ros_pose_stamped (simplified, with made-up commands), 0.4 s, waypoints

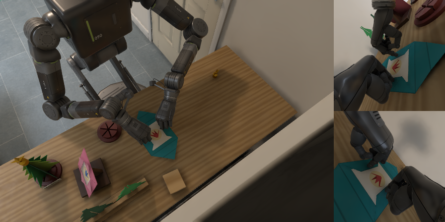R 482 -129 16, 24 3 -97, 91 35 23, 0, tips 21 44 80, 17 49 125, 6 44 74, -10 40 66, -22 38 60. L 494 -34 16, 32 -18 -93, -33 90 -29, 0, tips 21 -44 80, 17 -47 124, 6 -44 74, -10 -40 66, -22 -38 59. Camera 779 -300 928, -33 32 -89, 67 74 2
right_pose: {position: {x: 0.4825, y: -0.1287, z: 0.0157}, orientation: {x: 0.562, y: 0.818, z: 0.082, w: 0.089}}
right_gripper: {position: 0.0000}
right_thumb: {thumb_x: 0.0209, thumb_y: 0.0438, thumb_z: 0.0804}
right_index: {index_x: 0.0169, index_y: 0.0494, index_z: 0.1249}
right_middle: {middle_x: 0.0059, middle_y: 0.0438, middle_z: 0.0745}
right_ring: {ring_x: -0.0098, ring_y: 0.0402, ring_z: 0.0661}
right_little: {little_x: -0.0224, little_y: 0.0384, little_z: 0.0597}
left_pose: {position: {x: 0.4935, y: -0.0339, z: 0.0157}, orientation: {x: -0.191, y: 0.963, z: -0.122, w: 0.143}}
left_gripper: {position: 0.0000}
left_thumb: {thumb_x: 0.0207, thumb_y: -0.0443, thumb_z: 0.0802}
left_index: {index_x: 0.0173, index_y: -0.0473, index_z: 0.1243}
left_middle: {middle_x: 0.0061, middle_y: -0.0437, middle_z: 0.0743}
left_ring: {ring_x: -0.0101, ring_y: -0.0400, ring_z: 0.0662}
left_little: {little_x: -0.0224, little_y: -0.0385, little_z: 0.0594}

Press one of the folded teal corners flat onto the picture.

right_pose: {position: {x: 0.4705, y: -0.1435, z: 0.0197}, orientation: {x: 0.563, y: 0.820, z: 0.072, w: 0.081}}
right_thumb: {thumb_x: 0.0205, thumb_y: 0.0447, thumb_z: 0.0799}
right_index: {index_x: 0.0179, index_y: 0.0457, index_z: 0.1241}
right_middle: {middle_x: 0.0058, middle_y: 0.0442, middle_z: 0.0750}
right_ring: {ring_x: -0.0099, ring_y: 0.0402, ring_z: 0.0667}
right_little: {little_x: -0.0224, little_y: 0.0384, little_z: 0.0596}
left_pose: {position: {x: 0.4939, y: -0.0320, z: 0.0039}, orientation: {x: -0.192, y: 0.965, z: -0.114, w: 0.139}}
left_thumb: {thumb_x: 0.0211, thumb_y: -0.0441, thumb_z: 0.0806}
left_index: {index_x: 0.0175, index_y: -0.0480, index_z: 0.1249}
left_ring: {ring_x: -0.0102, ring_y: -0.0400, ring_z: 0.0656}
